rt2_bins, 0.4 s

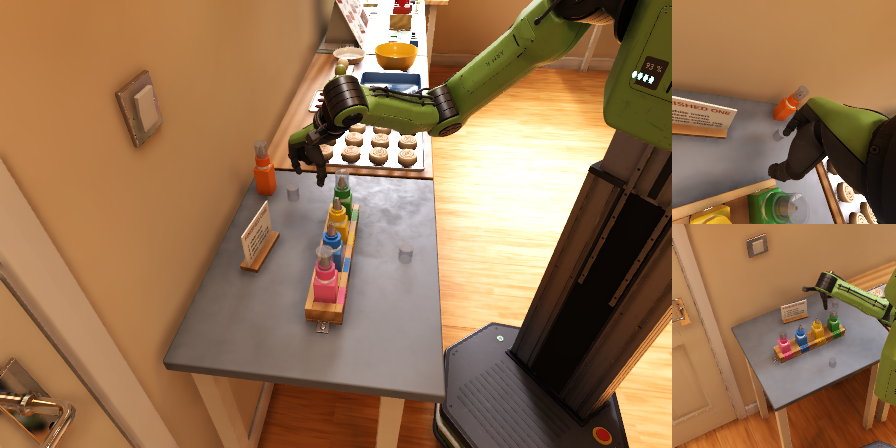R 459 -433 133, -4 1 -100, 25 -97 -2, 34, tips 15 13 124, 15 81 126, 6 44 74, -10 40 66. Base. Camera 794 266 657, -38 -66 -65, -86 51 -2

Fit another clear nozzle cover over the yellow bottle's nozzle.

0 128 76 104 127 124 73 164 128 128 128 128 128 128 128 128 128 128 128 128 128 128 128
